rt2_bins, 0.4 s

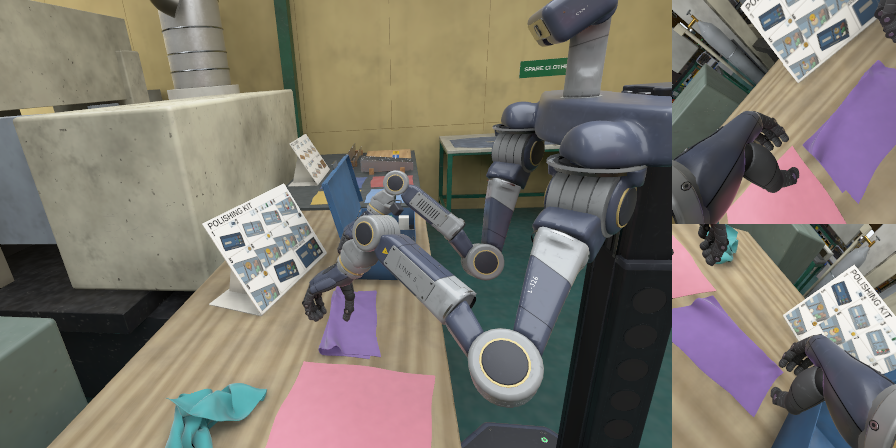R 498 -116 126, 0 -1 -100, 96 29 0, 34, tips 15 24 123, 21 73 125, 4 74 125, -12 74 122, -28 76 109. L 526 148 126, 0 0 -100, -96 27 1, 43, tips 15 -18 124, 21 -76 125, 4 -76 125, -12 -76 121, -28 -77 109. Base. Camera 363 849 603, 18 -92 -35, -98 -17 -8

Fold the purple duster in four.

0 129 138 124 129 129 163 154 128 124 129 128 129 129 128 128 129 128 128 128 128 128 128 128 128 128 128 128 128 141 128 128 128 128 128 128 128 128 128 128 128 128 128 128 128 128 128 128
